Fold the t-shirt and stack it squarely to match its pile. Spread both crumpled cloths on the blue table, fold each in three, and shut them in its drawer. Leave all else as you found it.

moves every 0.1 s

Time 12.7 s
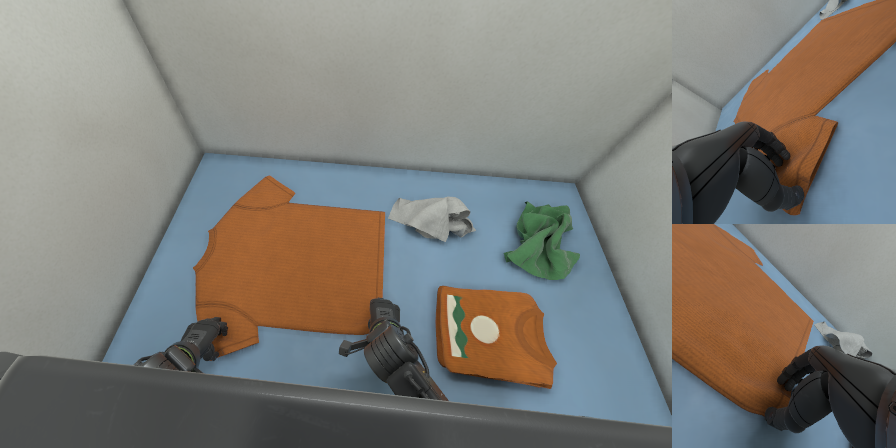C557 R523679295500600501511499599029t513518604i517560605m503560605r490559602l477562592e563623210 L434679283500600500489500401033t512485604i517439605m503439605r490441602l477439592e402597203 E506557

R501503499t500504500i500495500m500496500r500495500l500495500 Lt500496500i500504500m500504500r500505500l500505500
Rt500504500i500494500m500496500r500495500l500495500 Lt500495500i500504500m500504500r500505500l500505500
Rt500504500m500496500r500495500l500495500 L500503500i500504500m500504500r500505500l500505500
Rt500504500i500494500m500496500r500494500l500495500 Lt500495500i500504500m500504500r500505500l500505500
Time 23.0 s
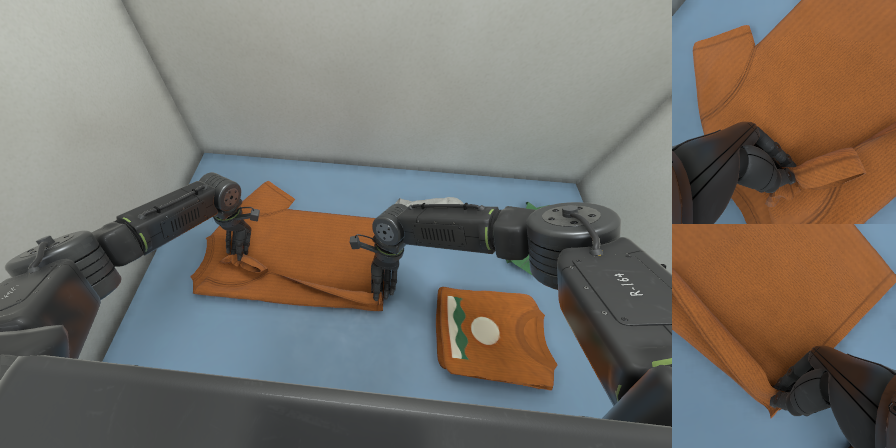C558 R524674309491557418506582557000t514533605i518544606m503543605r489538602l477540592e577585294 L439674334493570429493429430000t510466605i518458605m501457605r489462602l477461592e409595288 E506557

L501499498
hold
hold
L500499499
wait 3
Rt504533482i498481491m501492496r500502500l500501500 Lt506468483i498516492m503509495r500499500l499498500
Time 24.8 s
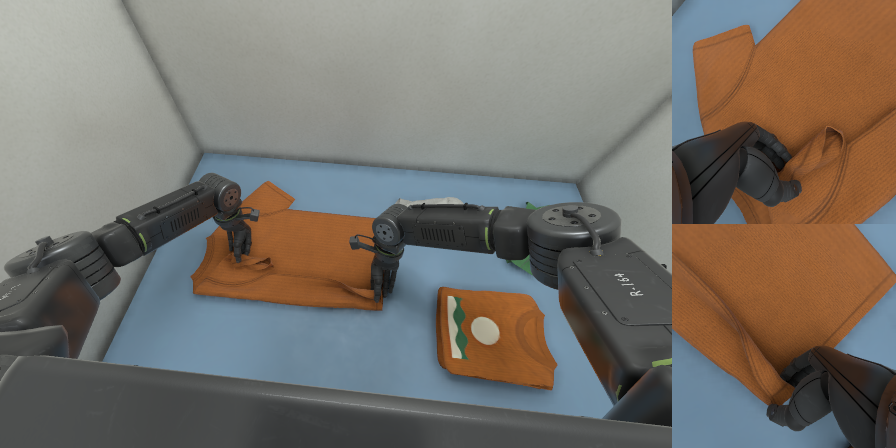C558 R524674309492557418506582557022t512522604i518556605m503556605r490557602l477559592e577585294 L439674334493570429493429430023t513478605i518443605m504443605r489443602l477441592e409595288 E506557

hold
R501500500 L501499500
R501499502501500500500 L501499503
R502499506502500500500 L502498507501500500500e505496508
R502498511503500500500 L502498511502500499500e506494511
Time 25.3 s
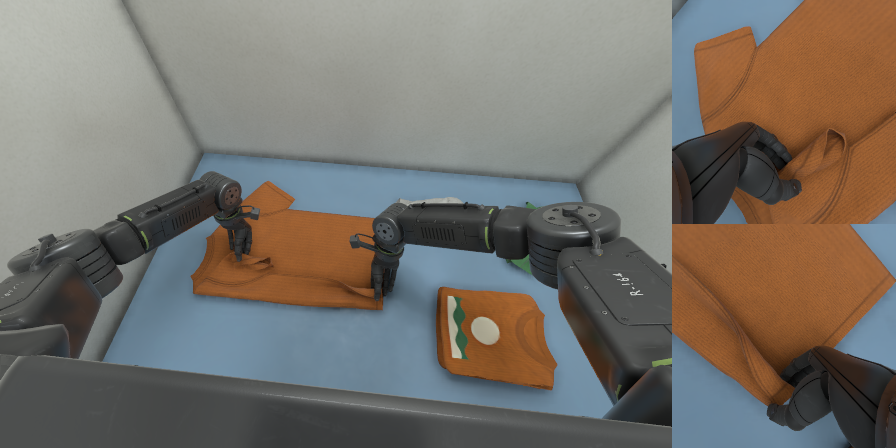C558 R525674310492558419506582558022t512522604i518556605m503556605r490557602l477559592e577585294 L439674336493571430493429430022t513478605i518443605m504444605r489443602l477441592e409595289 E506557

R502497516505500500500 L502497515
R502496519506500499500 L502496519503500500500
R503496520507500499500 L503496520504500500500
R503495520508500499500 L503495519504500500500
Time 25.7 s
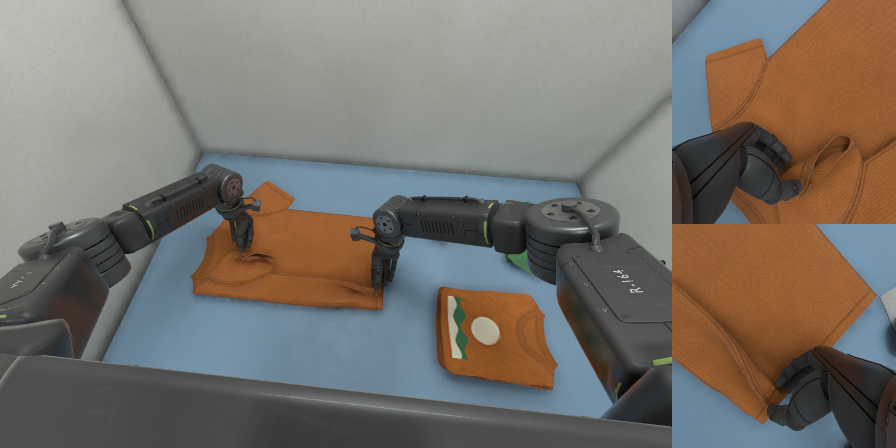C558 R525673316492563423506578562022t512522604i518556605m503556605r490557602l477559592e576584295 L440673342493573432493431428022t513478605i518443605m504444605r489443602l477441592e412593292 E506557

R503494518509500499500 L503495517505500500500
R502493516510500499500 L502493514507500499500
R502493513510500499500 L502493511509500499500
R502492512511500499500 L501492509510500499500
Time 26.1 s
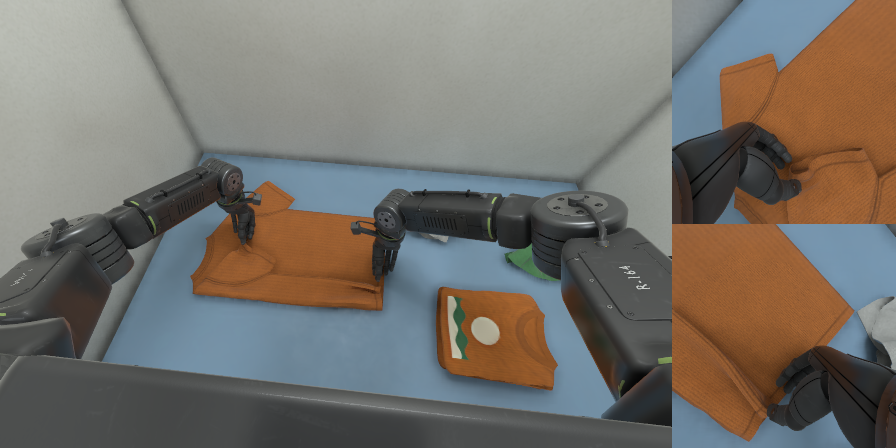C558 R526671322493571430507571570022t512522604i518556605m503556605r490557602l477559592e576582296 L440671347494578437492437423022t513478605i518443605m504444605r489443602l477441592e413592293 E506557

R502491511511499499500 L501491507510500499500
R502491510511500499500 L501490507510500499500
R502490509510500499500e504488504 L501489506510500499500
R501489508510500499500 L501489506510500499500
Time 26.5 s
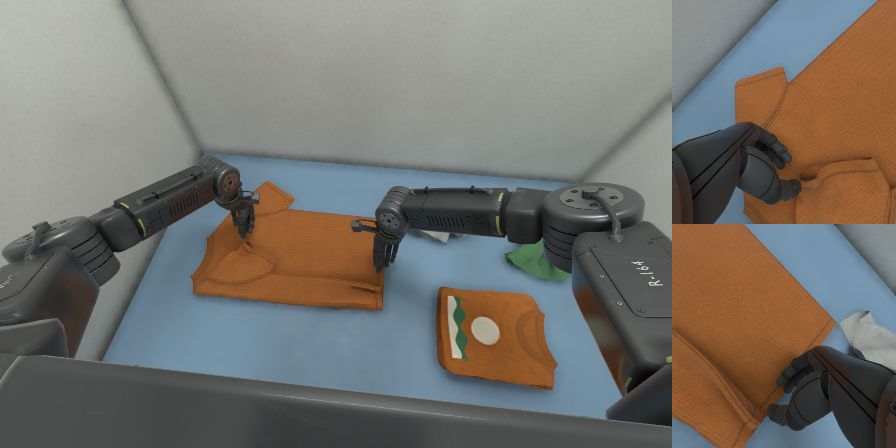C558 R526669326494579438508562578022t512522604i518556605m503556605r490557602l477559592e579579296 L440669350495584446492446416022t513478605i518443605m504444605r489443602l477441592e409591292 E506557

R501488507510500499500 L501488505510500499500
R501488506511500499500 L501488504510500499500
R501488505510500499500 L501487502510500499500
R501487504510500499500 L501487501510500499500
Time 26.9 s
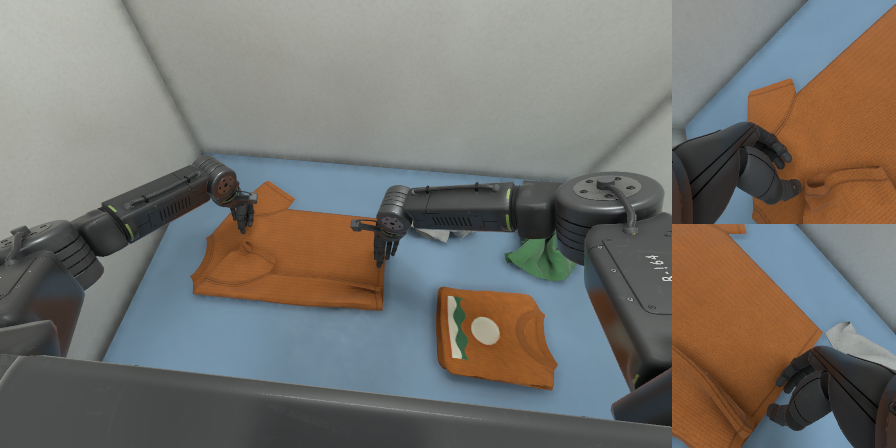C558 R526665328495585448509552585022t512522604i518556605m503556605r490557602l477559592e581575297 L441665352495590456491456411022t513478605i518443605m504444605r489443602l477441592e405590289 E506557

R501488502509500499500 L501488501509500499500
R501489501508500500500 L501489500508500499500
R500491500507500500500 L501490499506500499500
R501493499505500500500 L500492499505500499500
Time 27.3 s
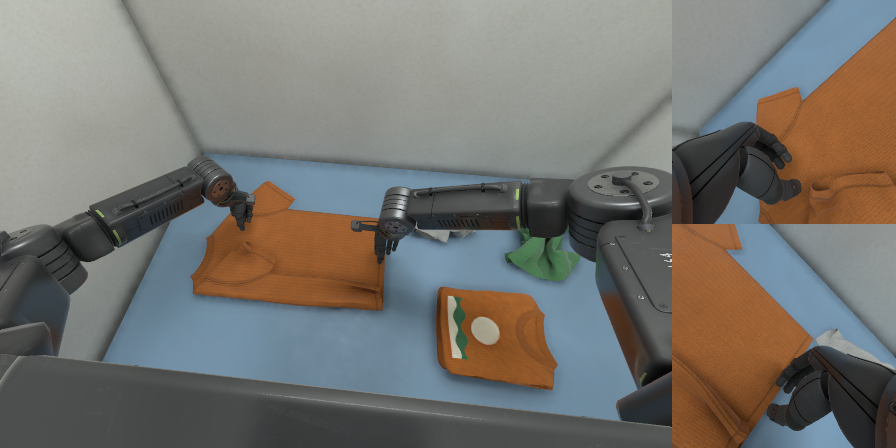C558 R526662329496590456509544589022t512522604i518556605m503556605r490557602l477559592e583573297 L441662353496593464490464407022t513478605i518443605m504444605r489443602l477441592e401589287 E506557

R501495498 L500494499
L500496499502500500500
R500498499501500500500 L500498499
hold
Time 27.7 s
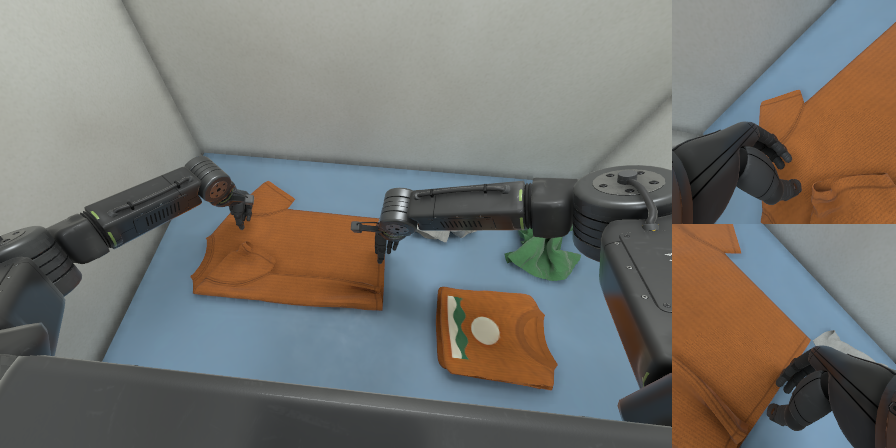C558 R526661329496590458509543590022t512522604i518556605m503556605r490557602l477559592e584572297 L441661353497594466490466406022t513478605i518443605m504444605r489443602l477441592e400588286 E506557

hold
hold
hold
B506500500
B518501499
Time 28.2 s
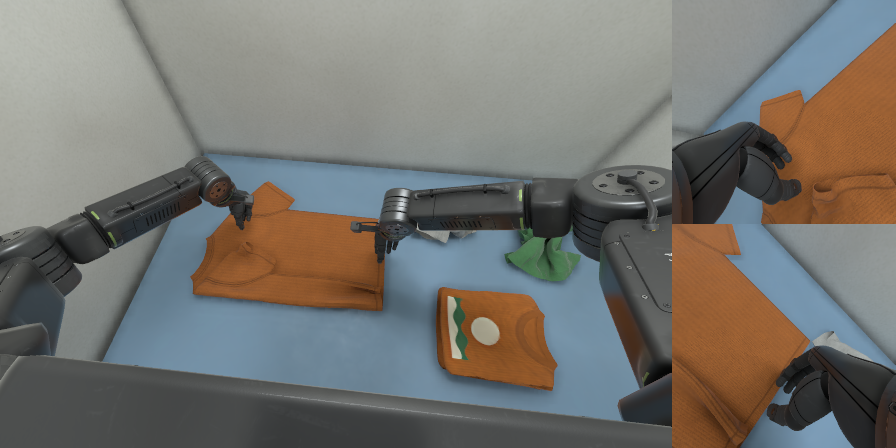C557 R526661330496591458509542590022t512522604i518556605m503556605r490557602l477559592e584572297 L441661353497594466490466406022t513478605i518443605m504444605r489443602l477441592e400588286 E506557

B531501499
B540501498
B542501498
B539502498
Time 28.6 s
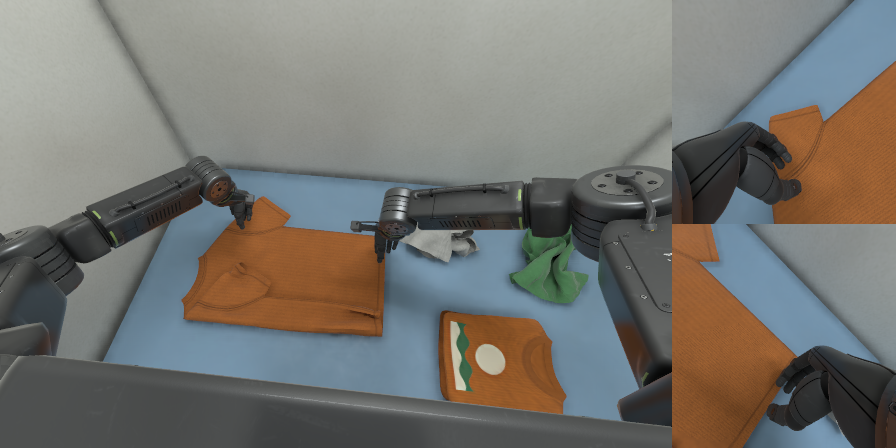C558 R526662329496590457509543590022t512522604i518556605m503556605r490557602l477559592e584572294 L441662353497594466490465407022t513478605i518443605m504444605r489443602l477441592e400588283 E506557

B529501499
B515501500
hold
hold
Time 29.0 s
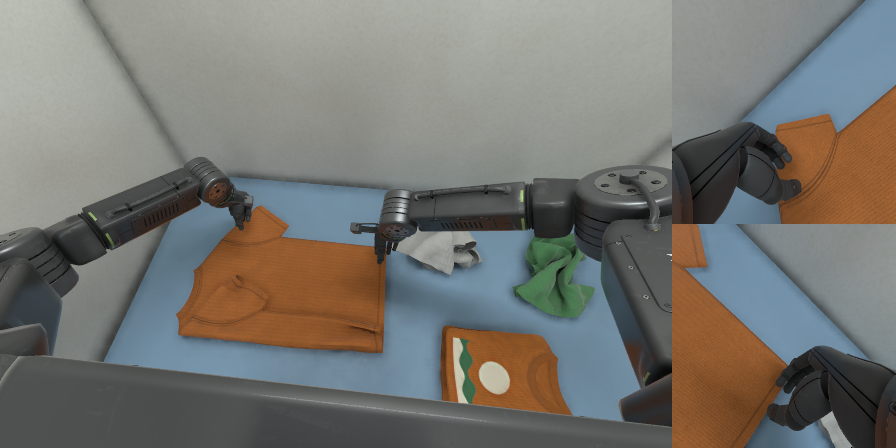C558 R526661328496591458509542590022t512522604i518556605m503556605r490557602l477559592e585572296 L441661352497594466490466406022t513478605i518443605m504444605r489443602l477441592e399588284 E506557

hold
hold
hold
hold
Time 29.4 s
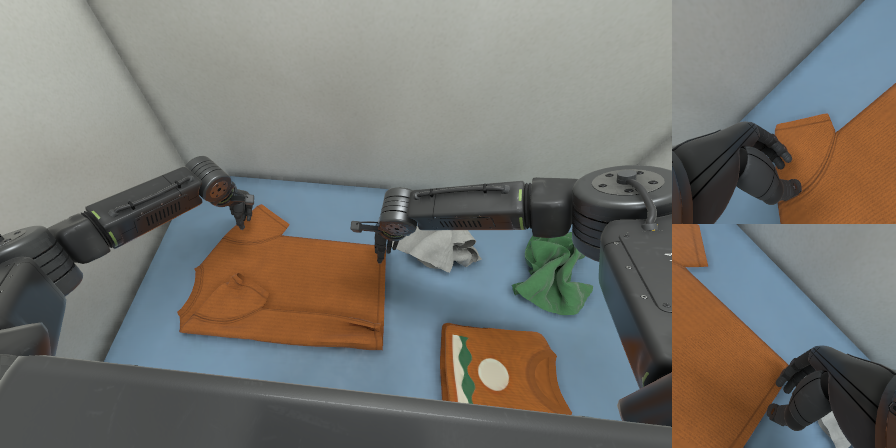C558 R526662329496590458509543590022t512522604i518556605m503556605r490557602l477559592e584572296 L441661353497594466490466407022t513478605i518443605m504444605r489443602l477441592e400588285 E506557

hold
hold
hold
hold
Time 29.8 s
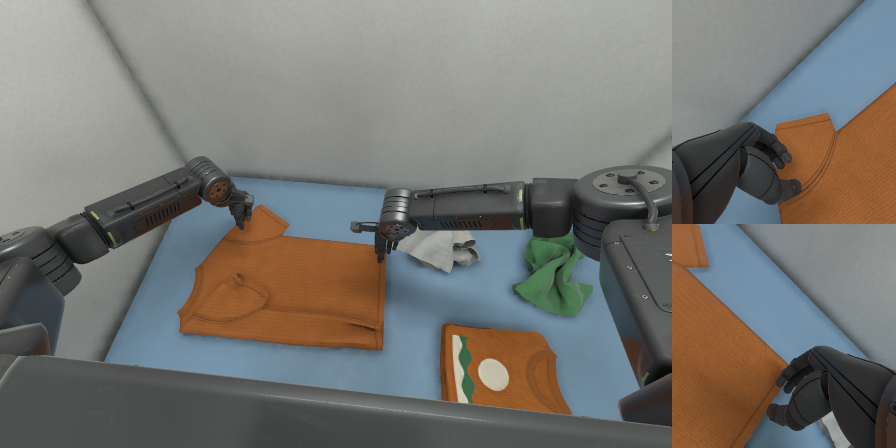C558 R526661330496591458509542590022t512522604i518556605m503556605r490557602l477559592e584572297 L441661353497594466490466406022t513478605i518443605m504444605r489443602l477441592e400588286 E506557

hold
hold
R501499501503500500500t500498500i500502500m500502500r500502500l500502500 L502499503502500500500t500501500m500499500l500499500
R501499504506500500500i500503500m500503500r500503500l500503500 L503499508505500500500t500503500i500498500m500497500r500497500l500497500
